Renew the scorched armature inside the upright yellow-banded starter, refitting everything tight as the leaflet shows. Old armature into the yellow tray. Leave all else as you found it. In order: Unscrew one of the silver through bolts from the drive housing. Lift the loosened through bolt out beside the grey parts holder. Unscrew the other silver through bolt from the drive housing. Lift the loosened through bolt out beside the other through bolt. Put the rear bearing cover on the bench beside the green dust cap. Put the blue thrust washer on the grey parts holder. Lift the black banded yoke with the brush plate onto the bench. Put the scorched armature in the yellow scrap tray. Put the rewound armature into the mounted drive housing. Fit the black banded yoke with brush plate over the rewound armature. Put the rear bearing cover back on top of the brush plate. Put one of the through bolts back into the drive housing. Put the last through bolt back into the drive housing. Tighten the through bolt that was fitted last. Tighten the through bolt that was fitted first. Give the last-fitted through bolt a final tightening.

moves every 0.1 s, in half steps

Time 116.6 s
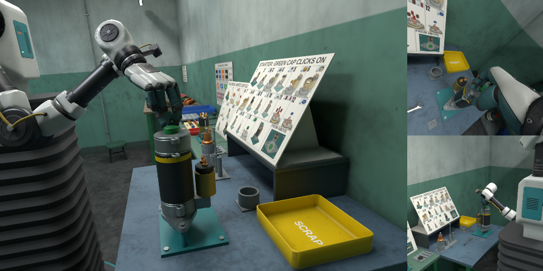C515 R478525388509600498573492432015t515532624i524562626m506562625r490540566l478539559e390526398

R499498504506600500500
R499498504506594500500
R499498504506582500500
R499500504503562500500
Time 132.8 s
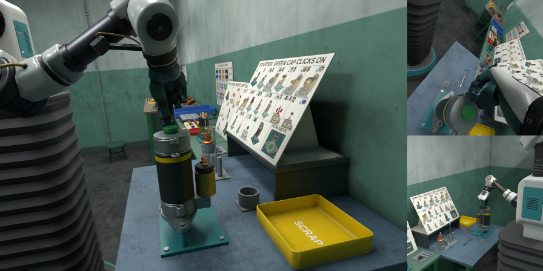C515 R478526388508600497489504599001t515539623i524553625m506557624r490543556l478541551e406501374

hold
R499494502t500506498i498495498m500498499
R499492502500506500500t500502500i499498500m500499500
R499492502501530498500t500499500i500501500m500501500
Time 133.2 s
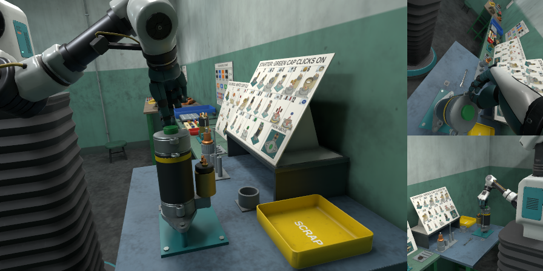C515 R479526388508600497493504600002t514538623i524554625m506557624r490543556l478541551e406501374

R499492502504556498500t500497500i500503500m500503500
R497494500505578497500t500496500i500503500m500504500
R496496502507592495500t500497500i500502500m500503500
R497496503510596495500t500499500m500501500
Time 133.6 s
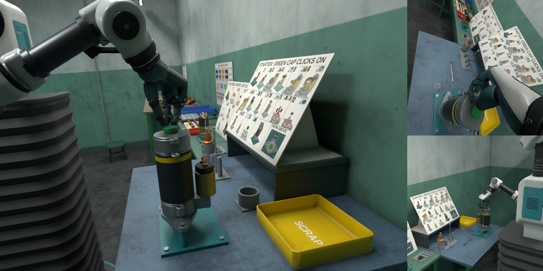C515 R478525387508600496550500587010t514535623i525558626m506561624r490543556l478541551e392502362

R499496504510594495500i500500499m500499500
R500498506508596497500
R500498506508596497500
R500498506508598497500i500499499
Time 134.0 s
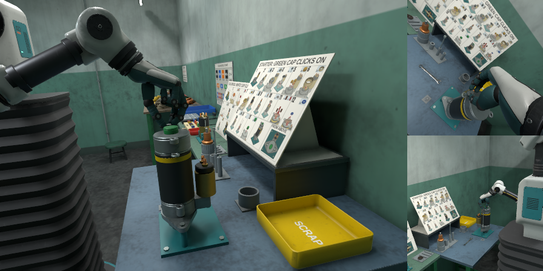C515 R478525388508600497594494535009t514535623i525558625m506560624r490543556l478541551e381507360

R500498503508598497500
R500498503508602497500i500502500r500499501l500500501
R499500504507602498500t500499500i500504501m500501500r500499502l500499502
R499500504507600498500t500498501i499504501m500502501r500498506l501498505
